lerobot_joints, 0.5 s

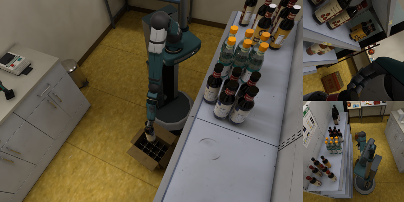R joints 52 35 123 -30 -25, 402 -435 1027, -2 -39 -92, 83 -51 20, 25, tips 15 28 124, 21 66 125, 4 71 125. Torso joints 776. Base. Camera 900 -599 2104, -49 21 -85, 53 84 -10
{"j1.pos": 51.7, "j2.pos": 34.7, "j3.pos": 123.2, "j4.pos": -29.7, "j5.pos": -24.9, "grip.pos": 26, "thumb_x.pos": 14.6, "thumb_y.pos": 28.1, "thumb_z.pos": 123.7, "index_x.pos": 21.2, "index_y.pos": 66.1, "index_z.pos": 125.1, "middle_x.pos": 4.2, "middle_y.pos": 70.6, "middle_z.pos": 124.7, "t1.pos": 775.6, "forward.pos": 0.0, "left.pos": 0.0, "turn_left.pos": 0.0}

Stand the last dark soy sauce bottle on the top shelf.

{"j1.pos": 51.7, "j2.pos": 35.5, "j3.pos": 123.2, "j4.pos": -30.8, "j5.pos": -24.9, "grip.pos": 11, "thumb_x.pos": 16.8, "thumb_y.pos": 56.8, "thumb_z.pos": 112.0, "index_x.pos": 20.1, "index_y.pos": 46.6, "index_z.pos": 118.3, "middle_x.pos": 4.5, "middle_y.pos": 61.9, "middle_z.pos": 121.6, "t1.pos": 822.2, "forward.pos": 0.0, "left.pos": -0.1, "turn_left.pos": 0.0}
